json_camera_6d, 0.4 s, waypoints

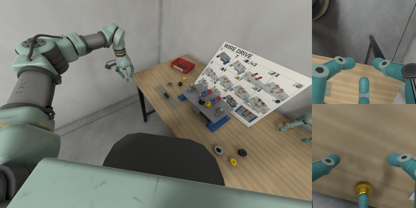R 702 137 531, 1 59 80, -38 -74 55, 88, tips 0 -51 147, 44 25 147, -47 26 147. L -186 -173 668, 0 60 80, -96 -21 16, 33, tips 0 24 146, 21 -13 147, -21 -12 147. Base. Camera 541, 0 -60 -80
{"right": {"position": [0.702, 0.137, 0.531], "rotation": [-0.924, 0.313, -0.220, -0.383, -0.741, 0.551], "gripper": 0.088, "thumb": [0.000, -0.051, 0.147], "index": [0.044, 0.025, 0.147], "middle": [-0.047, 0.026, 0.147]}, "left": {"position": [-0.186, -0.173, 0.668], "rotation": [-0.265, 0.772, -0.579, -0.964, -0.214, 0.156], "gripper": 0.033, "thumb": [0.000, 0.024, 0.146], "index": [0.021, -0.013, 0.147], "middle": [-0.021, -0.012, 0.147]}, "base": [0.000, 0.000, 0.000]}

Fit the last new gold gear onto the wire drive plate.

{"right": {"position": [0.672, 0.160, 0.516], "rotation": [-0.924, 0.308, -0.228, -0.383, -0.738, 0.555], "gripper": 0.086, "thumb": [0.000, -0.051, 0.147], "index": [0.044, 0.025, 0.147], "middle": [-0.043, 0.026, 0.147]}, "left": {"position": [-0.186, -0.173, 0.668], "rotation": [-0.265, 0.772, -0.578, -0.964, -0.214, 0.156], "gripper": 0.033, "thumb": [0.000, 0.024, 0.146], "index": [0.021, -0.012, 0.147], "middle": [-0.021, -0.012, 0.147]}, "base": [0.000, 0.000, 0.000]}
